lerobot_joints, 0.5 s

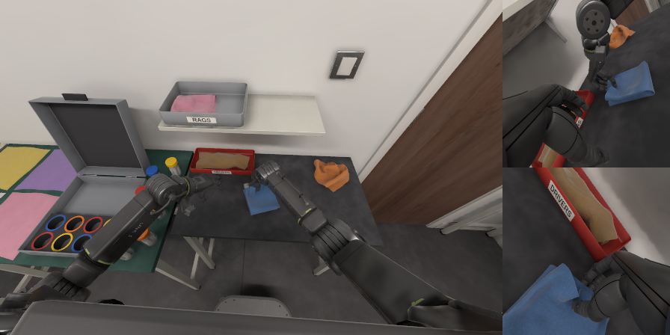R joints 35 -1 -42 56 14 -56 17, 574 6 23, -13 -5 -99, 93 34 -13, 16, tips 13 25 104, 18 54 105, 4 54 105, -11 54 102, -23 55 92. L joints 6 39 -23 114 -136 53 173, 469 164 133, 14 -11 -98, -77 62 -18, 59, tips 13 -3 105, 18 -75 105, 3 -75 105, -11 -76 102, -23 -78 91. Torso joints 845. Base. Camera 130 6 709, 63 4 -78, 6 -100 0
{"right_j1.pos": 35.3, "right_j2.pos": -1.2, "right_j3.pos": -41.9, "right_j4.pos": 55.6, "right_j5.pos": 13.7, "right_j6.pos": -56.2, "right_j7.pos": 17.3, "right_grip.pos": 20, "right_thumb_x.pos": 13.0, "right_thumb_y.pos": 24.9, "right_thumb_z.pos": 104.5, "right_index_x.pos": 17.7, "right_index_y.pos": 53.8, "right_index_z.pos": 104.9, "right_middle_x.pos": 3.5, "right_middle_y.pos": 54.2, "right_middle_z.pos": 104.9, "right_ring_x.pos": -10.7, "right_ring_y.pos": 54.4, "right_ring_z.pos": 102.3, "right_little_x.pos": -23.2, "right_little_y.pos": 55.5, "right_little_z.pos": 91.6, "left_j1.pos": 5.9, "left_j2.pos": 39.0, "left_j3.pos": -23.2, "left_j4.pos": 113.9, "left_j5.pos": -136.0, "left_j6.pos": 53.1, "left_j7.pos": 172.6, "left_grip.pos": 74, "left_thumb_x.pos": 12.5, "left_thumb_y.pos": -3.2, "left_thumb_z.pos": 104.8, "left_index_x.pos": 17.6, "left_index_y.pos": -75.2, "left_index_z.pos": 105.5, "left_middle_x.pos": 3.1, "left_middle_y.pos": -75.3, "left_middle_z.pos": 105.5, "left_ring_x.pos": -10.6, "left_ring_y.pos": -76.0, "left_ring_z.pos": 102.3, "left_little_x.pos": -23.1, "left_little_y.pos": -77.7, "left_little_z.pos": 90.8, "t1.pos": 844.8, "forward.pos": 0.0, "left.pos": 0.0, "turn_left.pos": 0.0}

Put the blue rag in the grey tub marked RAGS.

{"right_j1.pos": 36.2, "right_j2.pos": -1.0, "right_j3.pos": -41.5, "right_j4.pos": 58.2, "right_j5.pos": 14.0, "right_j6.pos": -59.3, "right_j7.pos": 17.4, "right_grip.pos": 40, "right_thumb_x.pos": 12.9, "right_thumb_y.pos": 18.4, "right_thumb_z.pos": 104.5, "right_index_x.pos": 17.7, "right_index_y.pos": 60.8, "right_index_z.pos": 105.0, "right_middle_x.pos": 3.5, "right_middle_y.pos": 60.4, "right_middle_z.pos": 105.0, "right_ring_x.pos": -10.8, "right_ring_y.pos": 61.1, "right_ring_z.pos": 102.4, "right_little_x.pos": -23.2, "right_little_y.pos": 62.6, "right_little_z.pos": 91.7, "left_j1.pos": 5.9, "left_j2.pos": 39.0, "left_j3.pos": -23.2, "left_j4.pos": 113.9, "left_j5.pos": -136.0, "left_j6.pos": 53.0, "left_j7.pos": 172.6, "left_grip.pos": 73, "left_thumb_x.pos": 12.6, "left_thumb_y.pos": -4.0, "left_thumb_z.pos": 104.7, "left_index_x.pos": 17.6, "left_index_y.pos": -74.8, "left_index_z.pos": 105.4, "left_middle_x.pos": 3.2, "left_middle_y.pos": -75.0, "left_middle_z.pos": 105.5, "left_ring_x.pos": -10.5, "left_ring_y.pos": -76.2, "left_ring_z.pos": 102.3, "left_little_x.pos": -23.4, "left_little_y.pos": -76.8, "left_little_z.pos": 90.7, "t1.pos": 844.8, "forward.pos": -0.1, "left.pos": 0.0, "turn_left.pos": 0.0}
